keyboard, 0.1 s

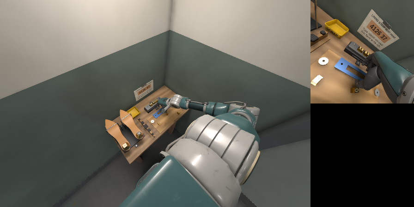R 52 724 450, 0 100 1, -67 -1 74, 35, tips 15 13 124, 15 81 126, 6 43 74, -10 40 66, -22 39 59. Base. Head -42 55. Camera 1581, 0 82 57, 100 0 0

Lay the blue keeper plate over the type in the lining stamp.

> d1 f1 w1 x1
